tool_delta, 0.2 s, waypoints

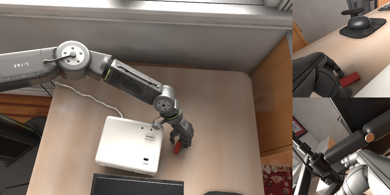R -489 366 -216, 41 29 86, 87 14 -47, 81, tips 13 -10 103, 18 89 104, 3 90 105, -11 90 102, -24 88 86. L 98 768 129, -16 91 -38, -92 0 39, 17, tips 13 -19 104, 13 -61 105, 5 -36 63, -8 -34 55, -18 -33 50. Camera 781, -2 93 38, 100 3 0

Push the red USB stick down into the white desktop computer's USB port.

R500500500500500500500 L500500502500500500495t500496500i500504500m500500500r500500500l500500500
